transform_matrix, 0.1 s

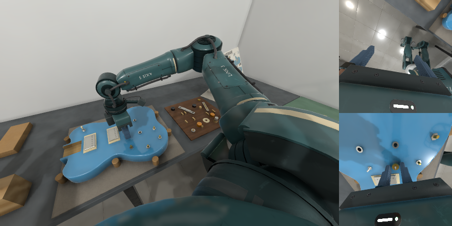R 440 -145 61, 0 0 -100, -99 16 0, 26. L 279 369 339, 0 0 -100, 0 -100 0, 110. Base. Head -43 39. Camera 92 -59 420, 56 -53 -63, -69 -73 0
right matrix: -0.155 -0.988 0.001 0.440 -0.988 0.155 0.003 -0.145 -0.003 -0.001 -1.000 0.061; gripper: 0.026
left matrix: 1.000 0.000 0.000 0.279 0.000 -1.000 0.000 0.369 0.000 0.000 -1.000 0.339; gripper: 0.110
base: 0.000 0.000 0.000
head: -0.758 0.682

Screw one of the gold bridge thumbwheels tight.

right matrix: 0.355 -0.935 0.003 0.440 -0.935 -0.355 0.010 -0.145 -0.009 -0.006 -1.000 0.060
head: -0.757 0.682
